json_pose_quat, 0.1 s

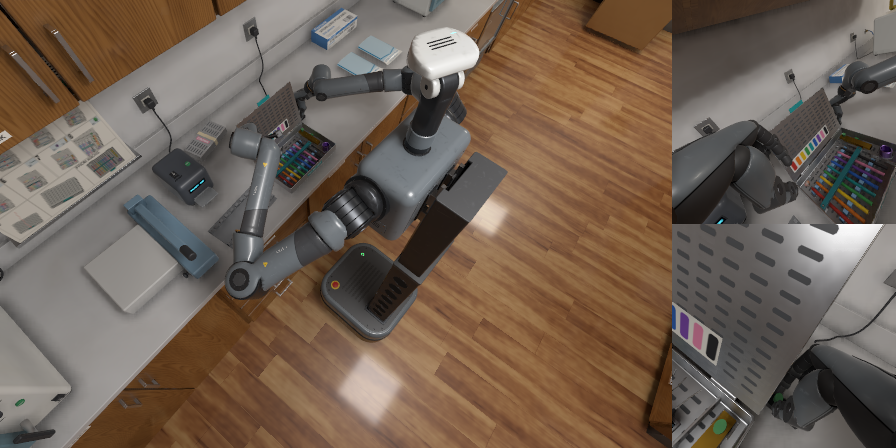R 656 -180 30, -15 22 -96, 97 20 -11, 0, tips 16 34 124, 24 57 125, 6 44 73, -13 40 65. L 496 139 253, -2 -27 -96, -93 35 -8, 11, tips 17 -27 123, 25 -65 125, 6 -44 75, -13 -40 67. Base. Camera -122 539 1121, 26 -36 -90, -76 -65 4
{"right": {"position": [0.656, -0.180, 0.030], "rotation": [0.129, -0.630, -0.765, -0.035], "gripper": 0.000, "thumb": [0.016, 0.034, 0.124], "index": [0.024, 0.057, 0.125], "middle": [0.006, 0.044, 0.073], "ring": [-0.013, 0.040, 0.065]}, "left": {"position": [0.496, 0.139, 0.253], "rotation": [0.086, 0.562, -0.816, 0.109], "gripper": 0.011, "thumb": [0.017, -0.027, 0.123], "index": [0.025, -0.065, 0.125], "middle": [0.006, -0.044, 0.075], "ring": [-0.013, -0.040, 0.067]}, "base": [0.000, 0.000, 0.000]}

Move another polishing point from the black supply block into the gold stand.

{"right": {"thumb": [0.018, 0.036, 0.123], "index": [0.024, 0.054, 0.125], "middle": [0.006, 0.044, 0.070], "ring": [-0.013, 0.040, 0.064]}, "left": {"position": [0.495, 0.140, 0.253], "rotation": [0.085, 0.562, -0.815, 0.109], "gripper": 0.010, "middle": [0.006, -0.044, 0.076]}}
